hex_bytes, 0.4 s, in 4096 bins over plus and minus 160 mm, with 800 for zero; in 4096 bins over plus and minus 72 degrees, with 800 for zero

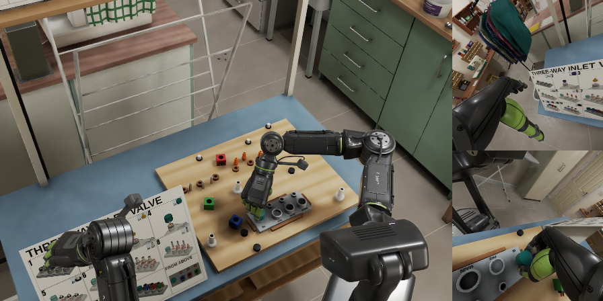R 142 1216 878, 0 100 -2, -38 -2 -93, 19, tips 15 21 124, 16 63 125, 7 45 63, -10 41 57, -22 42 52. L -259 916 521, 0 100 0, 91 0 -42, 96, tips 15 12 123, 21 -106 124, 4 -106 125, -13 -107 122, -28 -104 102. Base. Camera 1287, 3 73 68, 100 -3 0

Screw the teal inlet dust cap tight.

7E17F18047F97DFC3FF648008008008008008008008008008028147EB7FB8017F3800800800800800800000800800800800800800800800800800800800800800800800800800
